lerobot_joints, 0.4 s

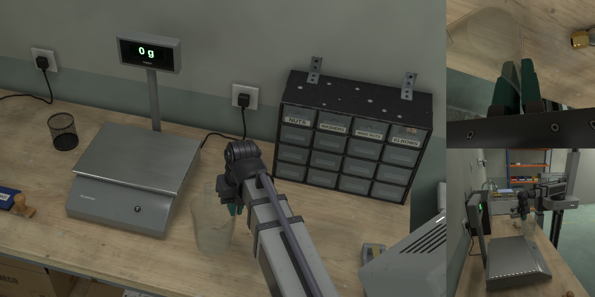R joints 59 48 48 4 -90 -2, 318 -417 150, 6 4 -100, -83 -55 -7, 7. Torso joints 743. Base. Camera 128 422 1166, 19 -70 -69, -96 -27 2
{"j1.pos": 58.6, "j2.pos": 47.7, "j3.pos": 47.7, "j4.pos": 3.8, "j5.pos": -90.0, "j6.pos": -2.1, "grip.pos": 7, "t1.pos": 742.8, "forward.pos": 0.0, "left.pos": 0.0, "turn_left.pos": 0.0}

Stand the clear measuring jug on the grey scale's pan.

{"j1.pos": 58.7, "j2.pos": 47.8, "j3.pos": 47.8, "j4.pos": 3.9, "j5.pos": -90.0, "j6.pos": -2.2, "grip.pos": 0, "t1.pos": 790.7, "forward.pos": -0.2, "left.pos": 0.0, "turn_left.pos": 0.0}
